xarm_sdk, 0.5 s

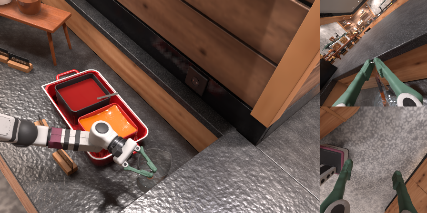R 410 -570 171, 0 0 -100, 0 -100 0, 100. L 605 286 207, 86 -48 -15, -50 -77 -40, 3. Camera 519 -242 1082, 8 68 -73, 99 5 16
right.set_servo_cartesian([410.2, -569.8, 170.7, -180.0, 0.0, 0.0])
right.set_gripper_position(850)
left.set_servo_cartesian([604.9, 285.8, 207.4, -110.5, -64.5, -100.3])
left.set_gripper_position(24)

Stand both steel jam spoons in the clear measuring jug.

right.set_servo_cartesian([411.1, -568.7, 171.0, -180.0, 0.1, 0.1])
left.set_servo_cartesian([605.4, 287.4, 205.7, -111.3, -64.9, -99.5])
left.set_gripper_position(7)
